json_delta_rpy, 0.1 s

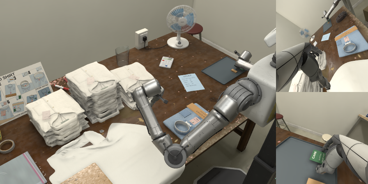R 600 -703 21, 34 -1 -94, -4 -100 0, 38, tips 13 13 134, 16 88 135, 6 47 80, -11 44 71. L 447 398 342, 23 7 -97, -39 92 -3, 104, tips 9 10 133, 25 -112 135, 6 -113 135, -11 -113 131. Base. Camera -369 1155 1373, 60 -47 -65, -61 -79 0

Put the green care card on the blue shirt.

{"right": {"grip": 0.33, "thumb": {"thumb_x": 0.9, "thumb_y": 3.2, "thumb_z": 0.0}, "index": {"index_x": 0.0, "index_y": -3.0, "index_z": 0.0}}}
